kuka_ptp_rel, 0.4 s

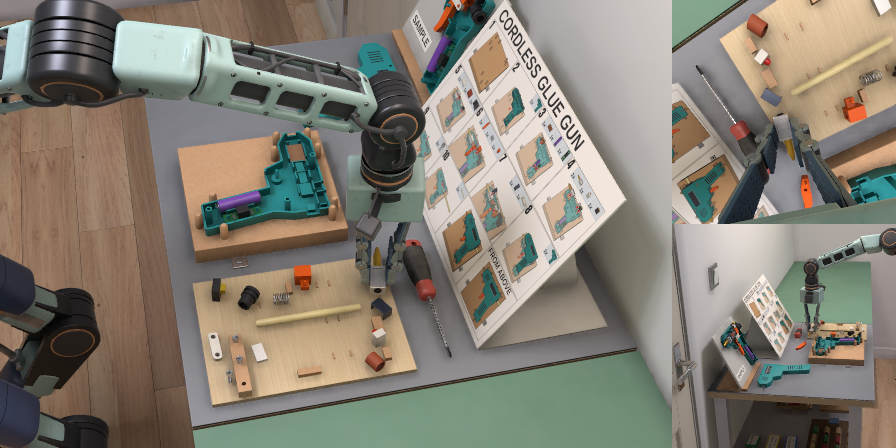R joints 40 55 38 68 -33 67 -77, 617 -210 862, 0 0 -100, -97 25 0, 20. Torso joints 293. Base. Camera 338 -1027 1880, 17 66 -73, 97 -23 3

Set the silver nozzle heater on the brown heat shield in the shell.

PTP_REL {A1 -0.62, A2 -2.79, A3 0.82, A4 -1.59, A5 1.53, A6 4.43, A7 -0.75}
GRIP(14.3)
